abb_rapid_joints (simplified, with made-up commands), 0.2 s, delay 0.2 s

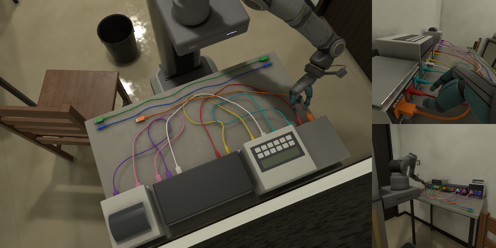R joints -25 63 27 75 102 -84 13, 536 204 74, 65 -10 -75, -15 -99 0, 10, tips 12 23 104, 13 55 105, 5 36 62. Torso joints 576. Base. Camera 764 -256 974, -34 9 -94, 37 93 -5
MoveAbsJ [-24.8,63.1,26.8,75.2,102.2,-83.6,13.2], v10, fine, tool0;
g_MoveTo 9.9;
Set_thumb [12.2,23.5,104.4];
Set_index [12.7,55.4,105.1];
Set_middle [5.3,36.4,61.5];
Set_torso [575.6];
Set_base [0.0,0.0,0.0];

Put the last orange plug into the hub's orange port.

MoveAbsJ [-16.2,57.8,27.3,82.0,113.0,-88.9,20.1], v300, fine, tool0;
g_MoveTo 10.5;
Set_thumb [12.3,22.7,104.9];
Set_index [12.6,56.3,105.4];
Set_middle [5.2,36.6,61.8];
Set_base [-0.1,0.0,0.0];
